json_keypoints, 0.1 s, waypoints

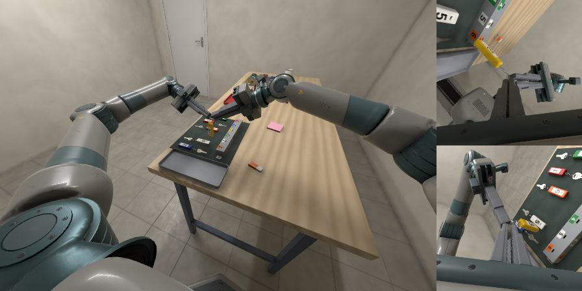R 579 315 183, -14 84 -52, 42 -42 -80, 7. L 577 353 180, -22 -95 -24, 76 -32 56, 1. Camera 130 45 469, 66 38 -64, 50 -87 0
{"right": {"points": [595.5, 213.2, 245.1, 573.0, 320.3, 194.1, 584.5, 308.7, 172.0]}, "left": {"points": [602.6, 466.6, 208.0, 584.7, 349.6, 185.7, 568.5, 356.3, 173.7]}}

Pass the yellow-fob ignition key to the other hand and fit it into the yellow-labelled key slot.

{"right": {"points": [595.5, 213.2, 245.1, 574.2, 318.7, 191.0, 582.7, 310.2, 174.9]}, "left": {"points": [602.9, 466.5, 208.3, 584.6, 349.7, 185.5, 569.3, 356.0, 174.2]}}
